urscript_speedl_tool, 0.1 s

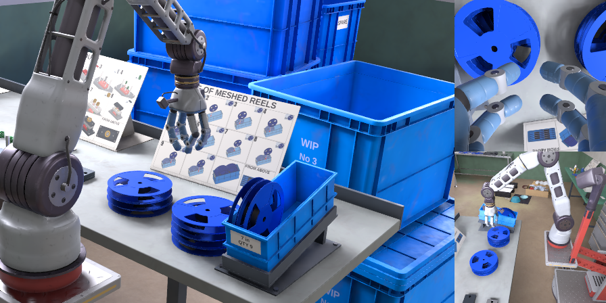R -54 572 1582, 8 100 -3, -71 8 70, 18, tips 18 -17 146, 18 17 147, -18 17 147, -18 -17 146. Base. Camera 802, 3 35 94, 100 -8 0

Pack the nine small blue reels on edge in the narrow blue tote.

speedl(in_tool([-0.004, 0.230, 0.020, 0.66, 0.16, 0.16]), a=5)
rq_move(219)
set_thumb([0.000, 0.000, 0.000])
set_index([0.000, 0.000, 0.000])
set_middle([0.000, 0.000, 0.000])
set_ring([0.000, 0.000, 0.000])
set_base([0.000, 0.000, 0.00])
